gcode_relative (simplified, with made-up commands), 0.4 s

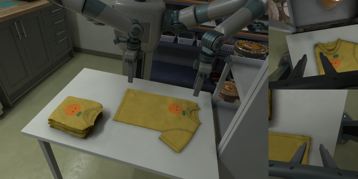R 405 10 83, 0 0 -100, -99 17 0, 50. L 460 338 82, 0 -1 -100, 99 -16 0, 50. Base. Camera 1204 85 612, -79 -6 -60, -11 99 5

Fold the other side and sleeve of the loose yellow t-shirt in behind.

T1 G91 G1 X48.8 Y-8.0 Z-1.8
T2 G91 G1 X47.4 Y-7.8 Z-1.1 A0.3 B0.4 C0.0 S50.0
